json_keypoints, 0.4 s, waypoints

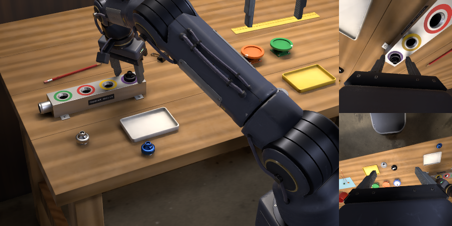R 441 67 290, 0 0 -100, 0 100 0, 110. L 656 339 56, 17 -19 -97, 74 67 -1, 58. Camera -518 657 876, 74 -27 -61, -33 -94 2
{"right": {"points": [441.2, 67.2, 410.1, 440.9, 2.0, 290.3, 441.0, 132.0, 290.0]}, "left": {"points": [635.6, 362.1, 171.6, 684.5, 364.8, 55.3, 626.8, 312.8, 55.8]}}

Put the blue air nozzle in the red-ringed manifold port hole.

{"right": {"points": [441.0, 67.0, 410.2, 440.9, 1.9, 290.2, 440.9, 131.9, 290.1]}, "left": {"points": [629.5, 361.4, 187.7, 678.8, 364.5, 71.6, 621.5, 312.1, 71.9]}}
